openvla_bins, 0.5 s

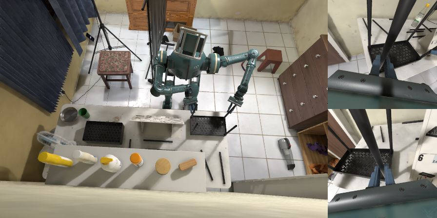R 246 24 1563, 25 95 18, -95 27 -13, 13. L 542 23 1523, -43 88 20, -87 -47 17, 13. Base. Camera 1582, 2 -39 -92

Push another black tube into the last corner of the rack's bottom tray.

128 131 135 128 128 128 1 128 131 136 128 128 128 1 128 128 128
